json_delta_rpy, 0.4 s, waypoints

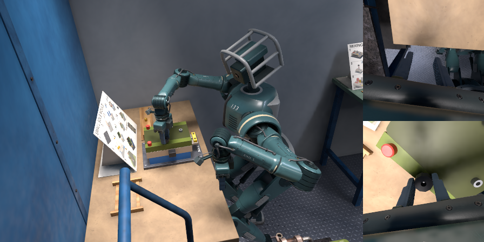R 461 55 949, 0 0 -100, -47 -89 0, 35. L 255 416 984, 0 0 -100, -8 -100 0, 42. Base. Camera 405 1221 1818, -2 -83 -55, -99 8 -8

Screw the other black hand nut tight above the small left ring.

{"right": {"position": {"x": 0.2, "y": 0.3, "z": -0.4}, "rotation": {"roll": 0.0, "pitch": 0.0, "yaw": -2.5}, "grip": 0.00}, "left": {"position": {"x": 0.3, "y": -0.1, "z": 0.0}}, "base": {"forward": -0.1, "left": -0.2, "turn_left": 0.0}}
